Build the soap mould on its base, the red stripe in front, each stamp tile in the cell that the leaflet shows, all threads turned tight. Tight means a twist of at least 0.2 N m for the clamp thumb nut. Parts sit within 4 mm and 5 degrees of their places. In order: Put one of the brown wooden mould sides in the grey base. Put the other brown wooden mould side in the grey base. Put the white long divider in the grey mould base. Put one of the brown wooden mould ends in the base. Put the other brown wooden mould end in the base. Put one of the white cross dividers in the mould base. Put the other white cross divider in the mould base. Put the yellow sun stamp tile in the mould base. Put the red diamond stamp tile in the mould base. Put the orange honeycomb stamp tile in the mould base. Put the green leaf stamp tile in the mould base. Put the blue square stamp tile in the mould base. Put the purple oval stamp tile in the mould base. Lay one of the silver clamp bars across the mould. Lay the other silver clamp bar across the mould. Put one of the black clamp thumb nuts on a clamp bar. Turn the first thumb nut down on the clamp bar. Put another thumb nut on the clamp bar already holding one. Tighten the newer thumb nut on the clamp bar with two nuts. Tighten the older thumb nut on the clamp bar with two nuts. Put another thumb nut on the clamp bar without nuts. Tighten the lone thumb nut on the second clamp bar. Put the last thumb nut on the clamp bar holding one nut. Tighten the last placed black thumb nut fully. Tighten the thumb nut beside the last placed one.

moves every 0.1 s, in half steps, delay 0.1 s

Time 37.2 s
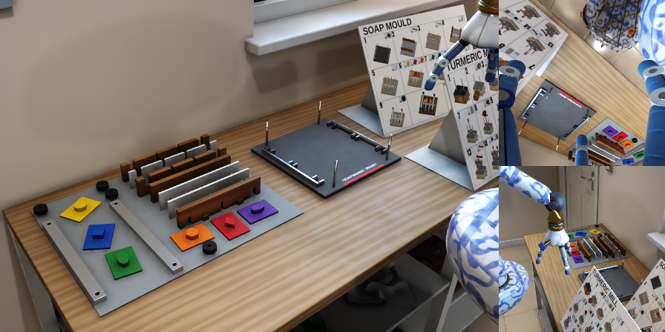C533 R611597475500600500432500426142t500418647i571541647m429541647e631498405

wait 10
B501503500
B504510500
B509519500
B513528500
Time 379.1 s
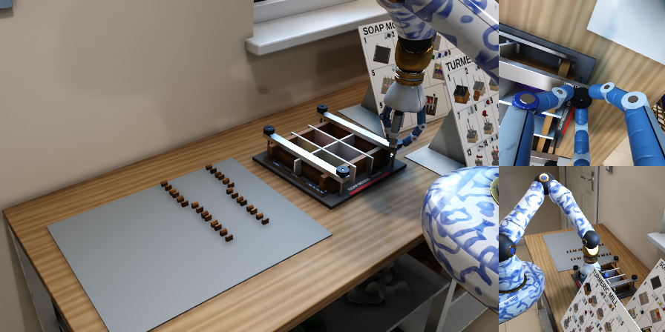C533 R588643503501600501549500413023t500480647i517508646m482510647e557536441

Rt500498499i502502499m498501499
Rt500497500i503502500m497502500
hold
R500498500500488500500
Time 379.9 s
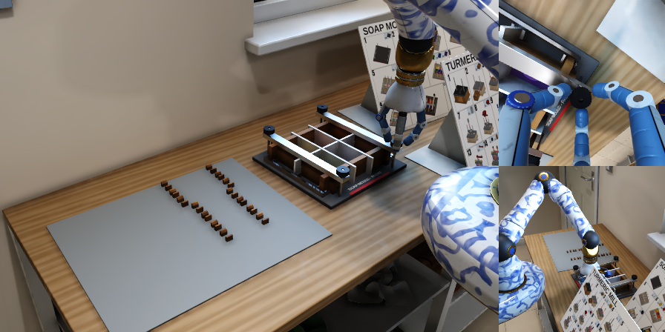C533 R588643503500600501573500431032t500476646i521512646m479512646e559534441

R500500500500388500500t500499500
R500498500498388500500e532470515
R502498500500388500500
R500500500500388500500
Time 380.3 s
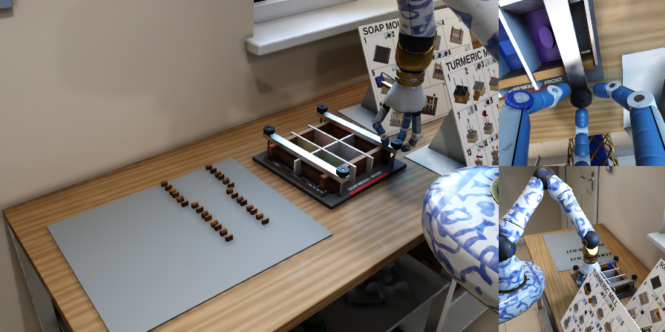C533 R588643503501600500600499505034t500475646i522512646m478512646e565527444

R500500500500388500500
R500498500500388498500e533478513
R500498500498388498500
R500498500498390500500
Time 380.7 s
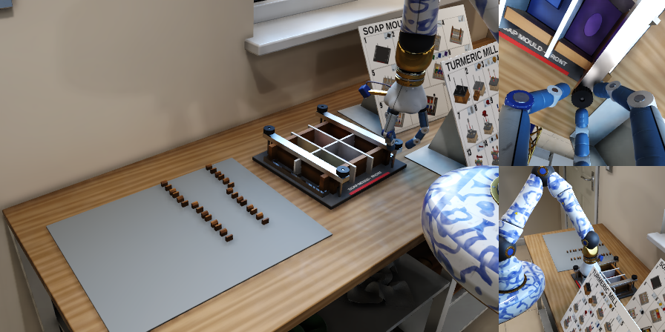C533 R588643503501600501564499577034t500475646i522512646m478512646e573521447

R500500502500390500500
R500500500500388500500
R500498500498388500500e532486515
R500498500498388500500
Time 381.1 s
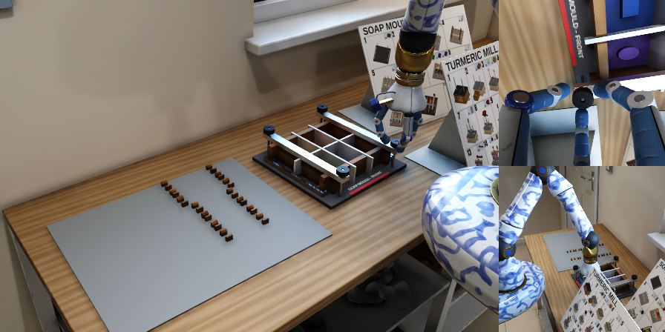C533 R588643503500600501489499599034t500475646i522512646m478512646e581517451

R500500500500388500500
R500500500500390500500
R500500500500390498500
R500498500500388498500
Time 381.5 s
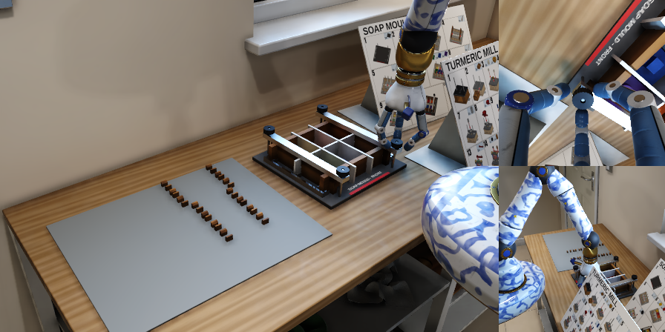C533 R588643503500600501420500560034t500475646i522512646m478512646e588514454

R500498500500390500500m501500500
R500500500498410500500t500506500i495497500m506497500
R500500500498438500500t500511500i491495500m509495500e511498507
R500500500500466500500t500505498i493496497m507496497
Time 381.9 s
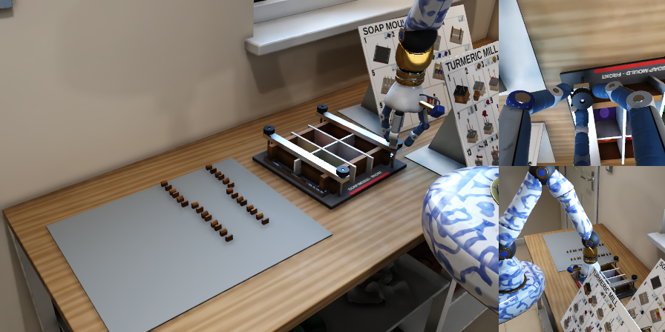C533 R588643503500600501400500493028t500478646i520511646m481511647e595513457

Rt500513493i482490490m518489489
Rt500521487i473484480m529484479
Rt500522487i472483479m530484478
Rm530484478
